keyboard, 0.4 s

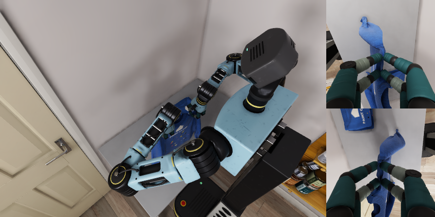R 163 783 630, -14 97 20, 57 25 -79, 0, tips 19 -10 129, 19 6 128, -19 8 128, -19 -8 128. L -10 783 506, -15 97 20, -56 -25 79, 0, tips 19 11 129, 19 -4 126, -19 -7 128, -19 7 129. Base. Camera 1146, -1 76 65, 100 2 0

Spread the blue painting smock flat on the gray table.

R> a24 r54 w33 i3 j2 L> a23 r55 w34 i3 j2
